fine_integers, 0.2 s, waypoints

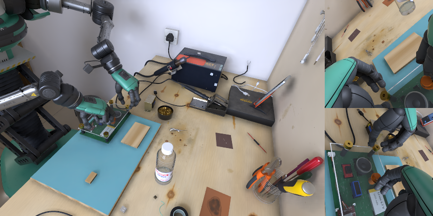R 548 -30 61, 1 0 -100, 63 78 0, 49, tips 15 14 124, 23 79 125, 7 79 125, -10 40 66, -21 39 59. L 586 103 73, 0 0 -100, -100 3 0, 25, tips 15 -27 125, 23 -67 125, 6 -67 125, -10 -40 66, -21 -39 60. Base. Camera 926 -399 558, -27 72 -64, 91 41 7
54779,-2962,6052,10388,29546,9,4946,1457,1433,12383,2346,7888,12497,656,7870,12487,-978,3997,6618,-2113,3896,5943,58589,10253,7348,-21852,22565,-36,2474,1505,-2694,12454,2348,-6659,12507,598,-6676,12545,-972,-3998,6644,-2080,-3888,5954,0,0,0

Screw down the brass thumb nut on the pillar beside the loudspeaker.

54751,-3087,5227,10409,29564,-113,5161,1555,1355,12493,2316,8071,12559,658,7938,12546,-980,3998,6632,-2085,3899,5947,58725,10271,6458,-21849,22564,-29,2311,1501,-2732,12457,2349,-6607,12507,599,-6531,12497,-972,-3998,6545,-2051,-3890,5954,3,-3,0
